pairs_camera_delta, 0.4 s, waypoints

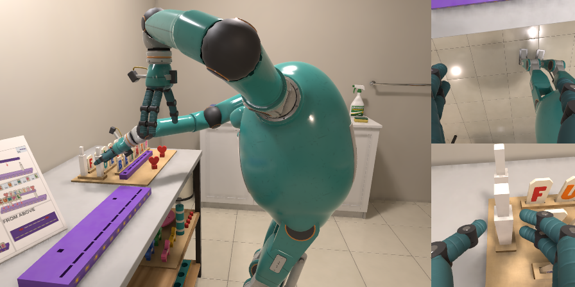R -457 65 1221, -83 50 27, 15 -27 95, 39, tips 0 -29 146, 12 27 147, -12 27 147. L -134 -49 767, 0 96 27, 30 -26 92, 126, tips 0 75 145, 12 -74 147, -12 -74 147. Base. Camera 488, 0 -96 -27

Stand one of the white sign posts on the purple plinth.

R: position x=-3 y=+1 z=+2 grip=-17 thumb thumb_x=+0 thumb_y=+9 thumb_z=+0 index index_x=+0 index_y=-9 index_z=+0 middle middle_x=+0 middle_y=-9 middle_z=+0 | base forward=+0 left=+0 turn_left=+0.0
